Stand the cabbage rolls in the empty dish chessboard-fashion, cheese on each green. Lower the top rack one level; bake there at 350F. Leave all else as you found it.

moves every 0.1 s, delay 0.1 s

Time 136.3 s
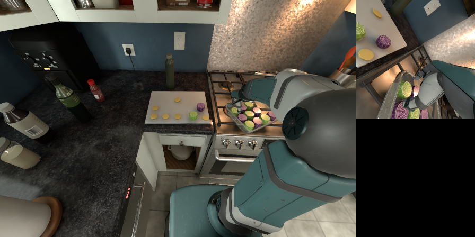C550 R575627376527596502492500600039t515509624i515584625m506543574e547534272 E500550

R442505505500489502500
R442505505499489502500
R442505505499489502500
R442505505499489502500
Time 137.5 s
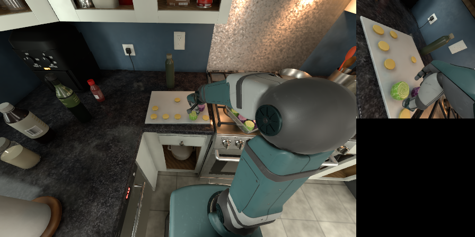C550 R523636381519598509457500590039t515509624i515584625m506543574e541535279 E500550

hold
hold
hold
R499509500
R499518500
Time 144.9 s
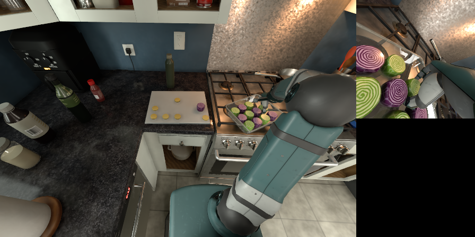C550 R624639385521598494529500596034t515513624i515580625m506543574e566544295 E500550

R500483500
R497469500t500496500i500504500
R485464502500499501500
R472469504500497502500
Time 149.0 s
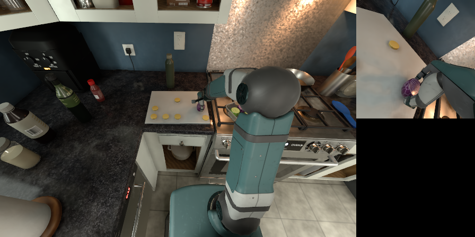C550 R536649399505600500490500599029t515515625i515576626m506543573e542543300 E500550

Rt501508499i500493499m500500497
Rm500500497
Rm500500497
Rm500500497
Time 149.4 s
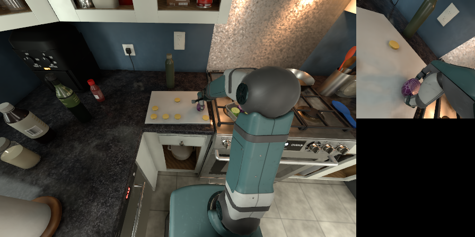C550 R536649399505600500490500599027t515517624i515575625m506543569e542543300 E500550

R500497500
R500483500i501494499m500500497
R500466500
R501454499
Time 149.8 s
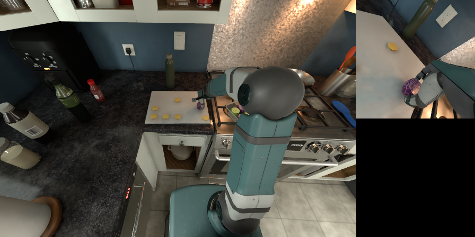C550 R536641399505600501490500599026t515518624i515574625m506543566e542541296 E500550

R504450500500501500500t500507499i501494499m500501499
R517455500500503500500
R531464500500506500500
R543479500500509500500
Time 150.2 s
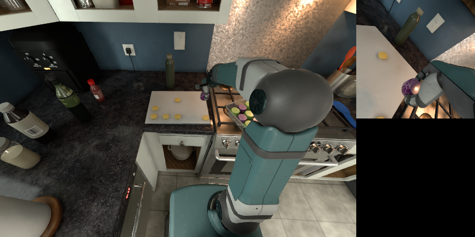C550 R540624399505600501493500600026t515518624i516574625m506544565e543538289 E500550

R550492499499510500500
R553499500499511500500
R555501499500511500500
R556501499500511499500
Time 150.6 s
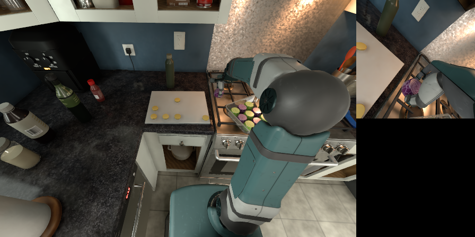C550 R561621399505600499508501600025t515519624i516573625m506544565e547538288 E500550

R555501499500510499500
R555501499500510499500
R556501498500510500500
R556500498500510500500
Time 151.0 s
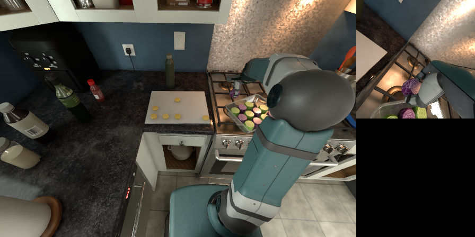C550 R584621399505600498524501597025t515519624i516573625m506544565e552539290 E500550

R555500498501510499500
R555501498501509499500
R553502498500509500500
R543510498500507500500
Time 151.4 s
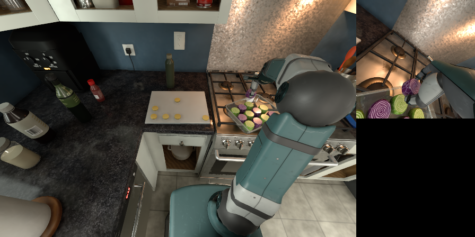C550 R607621398505600498537500593025t515519624i516573625m506544565e559542295 E500550

R532516499500505499500
R517512499
R506504499
hold
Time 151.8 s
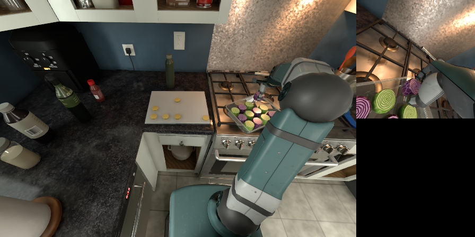C550 R618626398505600497543500590025t515519624i516573625m506544565e565545299 E500550

hold
hold
R500512500
R500523500
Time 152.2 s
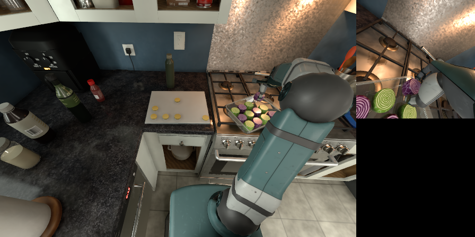C550 R618626398505600498543500590025t515519624i516573625m506544565e565545299 E500550

R500526500
R500521500
R500516499
R500513499t501504500i500495500
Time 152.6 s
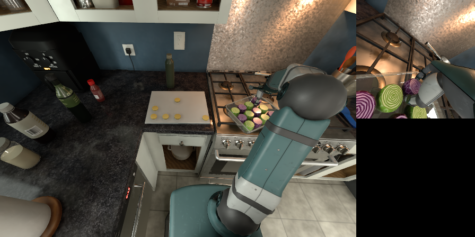C550 R618637398505600497543500590025t515519624i516573625m506544565e567547301 E500550

R500507500t500501500i500498500
Rt500499500i500501500
Rt500497500i500504500
Rt500496500i500505500
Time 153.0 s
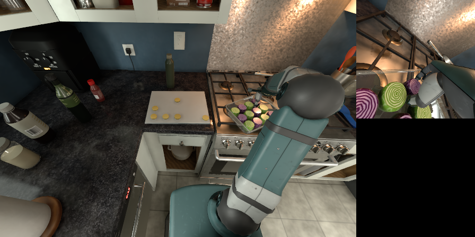C550 R618639398505600497543500590027t515517624i516575625m506544565e567548302 E500550

hold
hold
hold
hold
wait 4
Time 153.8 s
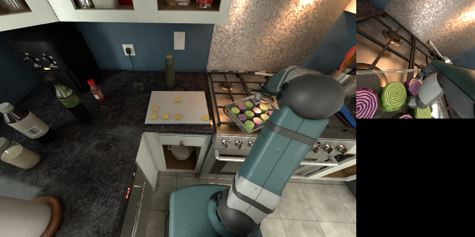C550 R618639398505600498543500590032t515514624i516579625m506544565e567548302 E500550

hold
R500484500
R500468500t500499500m500499503
R499461499i500501500m500499505
R499464500m500500506
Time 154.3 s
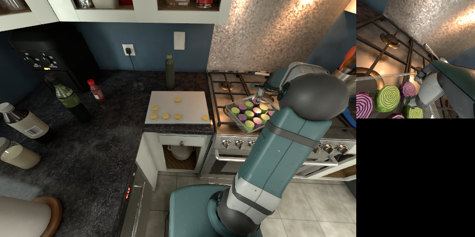C550 R618631398505600498543500590032t515514624i516579625m506544566e566546300 E500550

R500478501m500500506
hold
R500499500m500500503
hold
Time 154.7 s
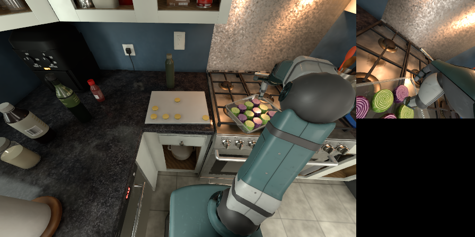C550 R618623398505600497543500590033t515514624i515579625m506543573e565544298 E500550

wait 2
Rt500499500i499502500
Rt500494501i499508501
Rt500485501i499517501
Rt500479499i500520499
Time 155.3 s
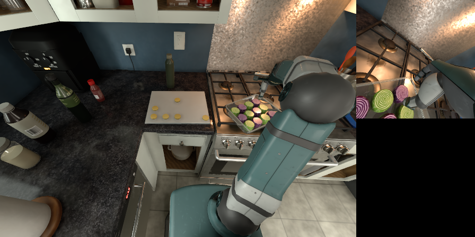C550 R618623398505600498543500590039t515510625i515585626m506544574e565544298 E500550

Rt500481498i501517497
hold
hold
Ri500501500
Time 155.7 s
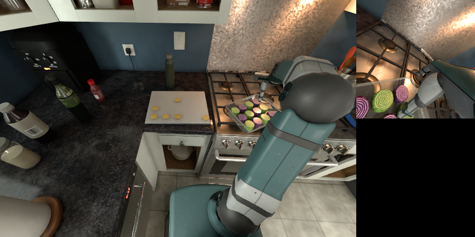C550 R618623398505600498543500590071t515488623i515606624m506544574e564544298 E500550

hold
hold
R482502498500497500500t500511502i500488502
R463504495500494500500t500511501i500488501
R451504493500492499500t500513500i500488500
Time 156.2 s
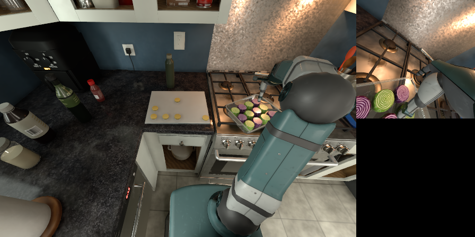C550 R615623397505600498541500591067t515490624i515602625m506544574e563544297 E500550

R446504493500490499500t500510496i500494498
R444505493499489500500t500510490i500491488
R442505493499489500500t501511486i500490486
R442505493500489500500t501508497i500498500m500500499
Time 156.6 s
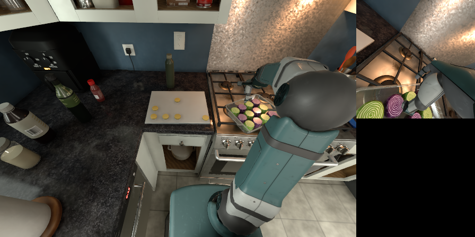C550 R593625394507600498528500596043t515507621i515586623m506544574e555539290 E500550

R442505493500488500500t500500499i500500496m500500501
R442505494499488500500t499500497i500499496m500500501
R442506494499488500500t500503494i501497496m500500499
R441505493500487500500t500501495i500499495m500500499
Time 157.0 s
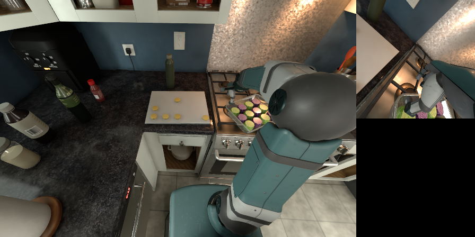C550 R569627391508600499511500599034t515513614i515581614m506544575e549537285 E500550

R441505493500487500500t500499501i500499499
R441505493500487500500t500501502i500497499m500500498
R441505493500486500500t500499501i500501500m500500501
R441505493500486500500t500502499i500498499m500500499
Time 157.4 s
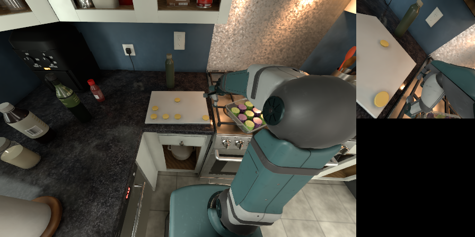C550 R546630388509600501492500600032t515514612i515579611m506544573e544536281 E500550

R440505493500486500500t500503499i500498499m500500497
R440505493500486500500t500503499
R441506493500486500500t500499497i500502498m500500502
R443511492500487500500t500499500i500501500m500500503
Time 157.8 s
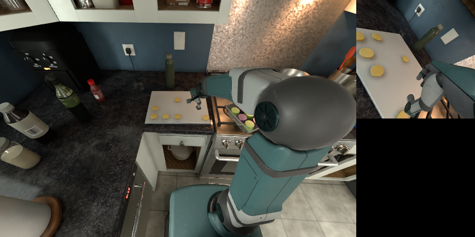C550 R522632385510599503471500596028t515517611i516577611m506544570e541536281 E500550

R447518493500488500500t500501499i500499499m500500499
R463529495500492500500t500499499i500501500m500500501
R479535497500496501500i500502499m500500502
R491524499t500498499
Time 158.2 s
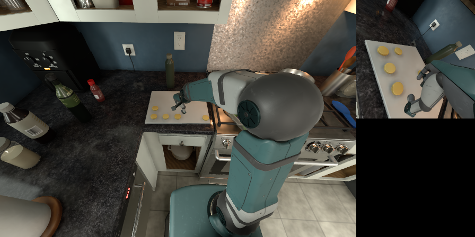C550 R502640382510599505456500590029t515517609i516577609m506544572e536537286 E500550

hold
R499500499
hold
hold
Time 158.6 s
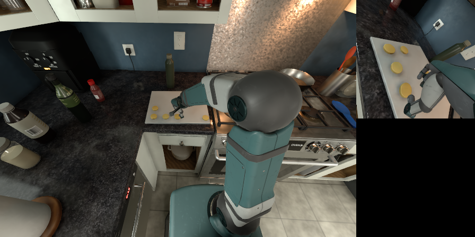C550 R500646382509599505455500589032t515515608i516580609m506544574e534539290 E500550

hold
R500508500
R500517500
R500519500
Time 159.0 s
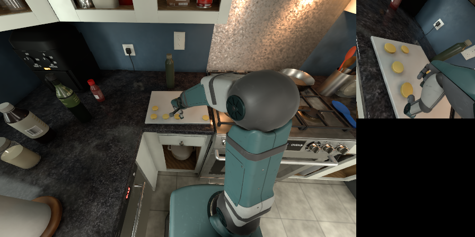C550 R500648382509599505455500589032t515515608i516580609m506544574e534539291 E500550

R500517500
R500515499
R500514500
R500509500
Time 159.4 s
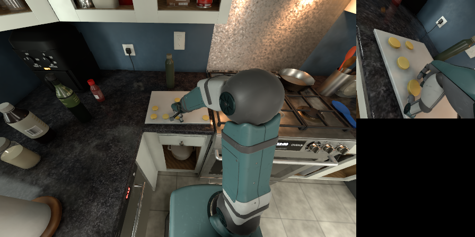C550 R500655382509599505455500589032t515515608i516580609m506544574e532541295 E500550

hold
Rt501504498i501495499
hold
Rt501504499
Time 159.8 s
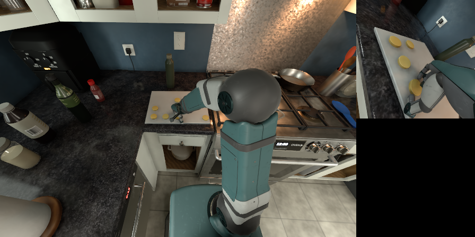C550 R499656382509599505455500589029t516517607i516577607m506544574e532542296 E500550

Rt501505500i501495501
hold
Ri500496501
Rt500498500i500499500
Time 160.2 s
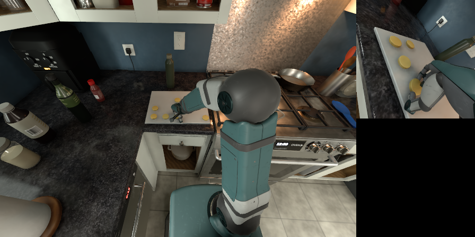C550 R499656382509599505455499589022t517521607i517573607m506544574e532542296 E500550

Rt499500499i500498499m500500498
Rt499501499m500500497
Rt500503499i500497500m500500497
Rm500500497
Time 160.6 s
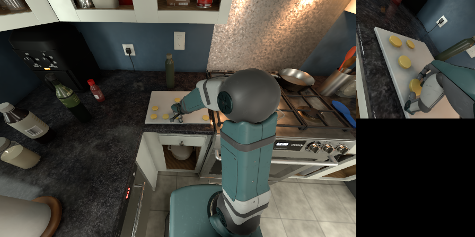C550 R499657382509599505455500589022t516521606i517572606m506544572e532542296 E500550

Rt500503500i500497500m500500497
Ri500496500m500500497
R501492500m500500497
R501475500
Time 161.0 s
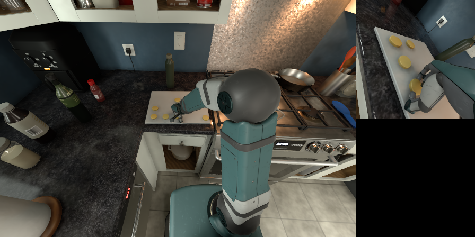C550 R499656382509599505455500589021t516522606i517571607m506544568e532542296 E500550

R501459500t501503499m500500497
R502450499
R510452497500502500500t500502500i500498500m500500499
R524459494500505500500m500500501
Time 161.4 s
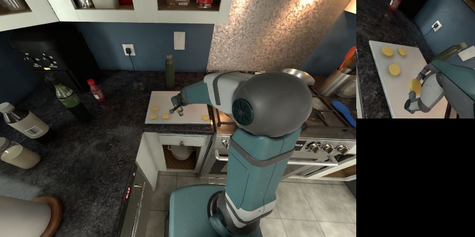C550 R501636381509599505456500590021t517522606i517571608m506544565e536537284 E500550

R538471490499507500500m500500502
R547487487499509500500t500501499
R552497486500511500500
R554500486500512500500t500502499
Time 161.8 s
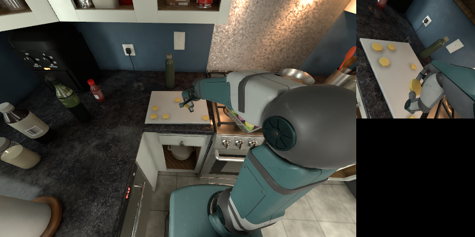C550 R516629377510599504466500594021t517522607i517571608m506544567e541534274 E500550

R554500486500512499500i501497498
R555501486499513499500i501496498m500500499
R555501486499514499500t500503499i501495498
R556501485500514499500m500501498
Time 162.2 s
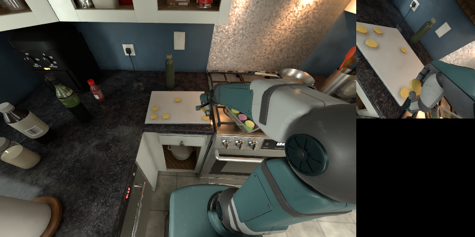C550 R541629369510600501487500599021t517522606i517571607m506544566e544533264 E500550

R556501485500514499500
R556501486500515499500
R557502485500515499500
R557501485500515499500
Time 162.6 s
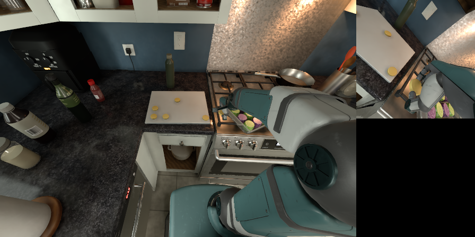C550 R563629363510600499508500600021t517522606i517571607m506545565e543533259 E500550

R556500485500515499500
R556501484500515499500
R554502485499514499500
R548504486499512499500
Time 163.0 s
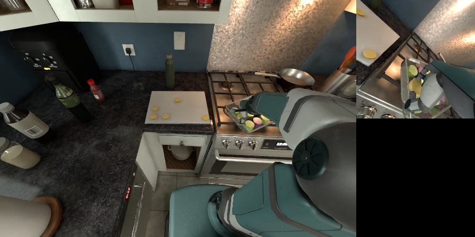C550 R582630358509600497527500596021t517522606i517571607m506545565e543533259 E500550

R535505490500509499500
R518503495
Ri500496499
Rt500502500i500497500
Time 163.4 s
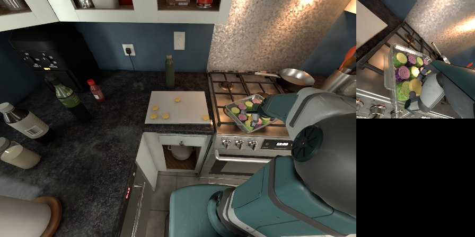C550 R593631355509599496537500593021t517522606i517571607m506545565e544533262 E500550

Rm500499502
hold
hold
R500504500495500502500
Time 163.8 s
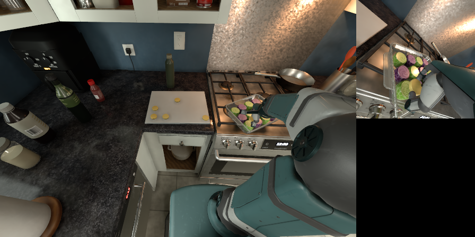C550 R594631355510599496537500593020t517522607i517571608m506544567e544533262 E500550

R501508501491500505500
R501511501493500504500
R500512500497500502500
R499511499
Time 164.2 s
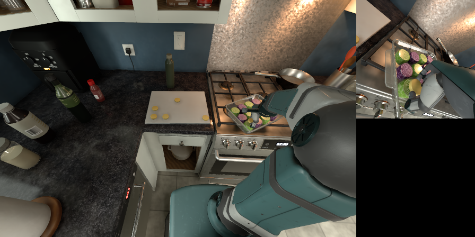C550 R594635354505599487536510593020t517522607i517571608m506544567e547533266 E500550

R500510500t500501500i500497499m500500501
R500507500i500499500
Rt500499500i500501500m500500499
Rt500497500i500504501m500500499
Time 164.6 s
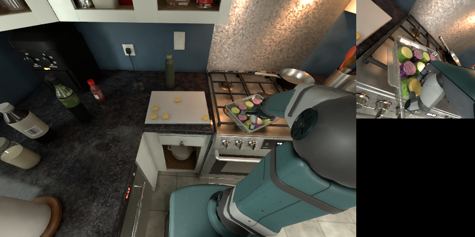C550 R594638354505599487536510593021t517521607i517571608m506544568e548534269 E500550

Rt498495500i499505500
hold
Rt500498500
Rt500499500i500502500
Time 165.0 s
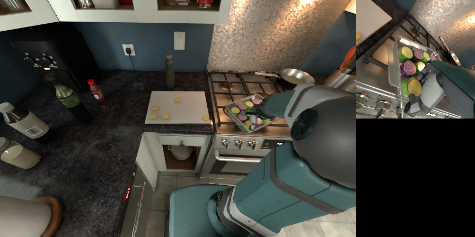C550 R594638354505599487536510593029t515516607i516577608m506544567e548534269 E500550

hold
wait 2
R500482501i500499500
R497466503500499500500t500497502i499503502m500500502
R484465510501496500500t500498501i499502501m500500505
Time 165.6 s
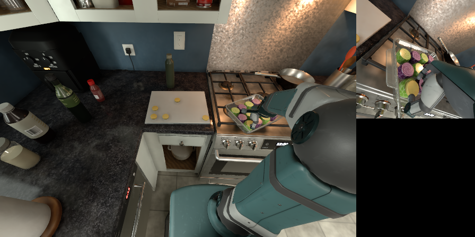C550 R593631355505599487536510593030t515516608i516577608m506544567e546533265 E500550

R471475519501492500500m500500506
R461488527501490501500
R456499530501489501500m500500503
R453505531502489501500
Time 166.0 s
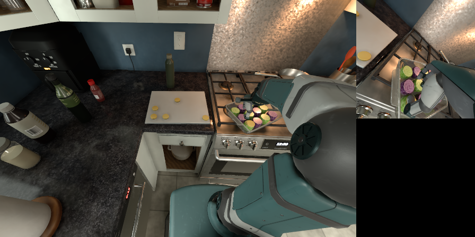C550 R581624363506599489525509596032t515514608i516579609m506544573e545533264 E500550

R452506532502489501500
R452506531502489501500
R452506531502490501500
R451506531502490502500
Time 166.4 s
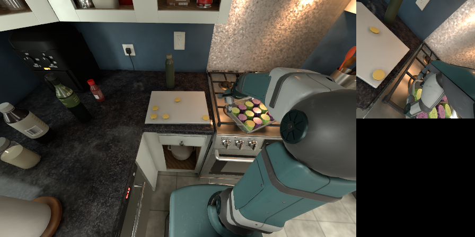C550 R560627378506600493507507600032t515514608i516579609m506544574e546534274 E500550

R451506532502491502500
R451506531502491502500
R452506531502492502500
R452506531502492502500
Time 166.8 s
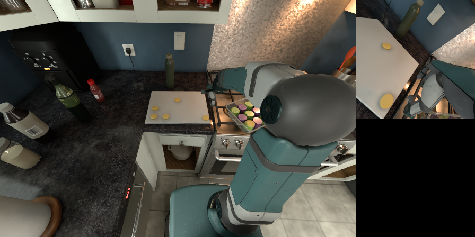C550 R543629389505600495495505600032t515514608i516579609m506544574e544536282 E500550

R452507531502493502500
R452507531502493502500
R452506531502494502500
R453506530502494502500
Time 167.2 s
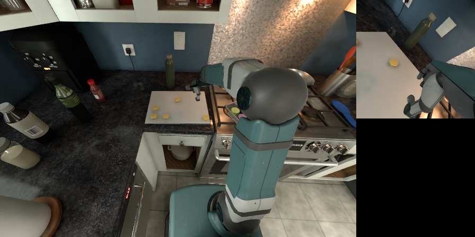C550 R523631403503600497484503599032t515514608i516579609m506544574e540540295 E500550

R453507530502495502500
R455512529501495502500
R459520526501496502500
R472530518
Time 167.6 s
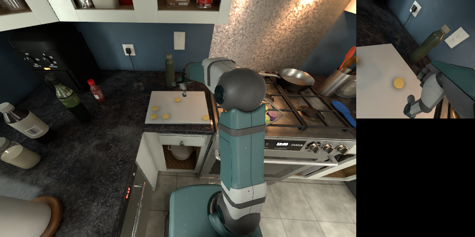C550 R504635415501600498476502597032t515514608i516579609m506544574e534548308 E500550

R486535509501499501500
R495524503
R498509500
hold
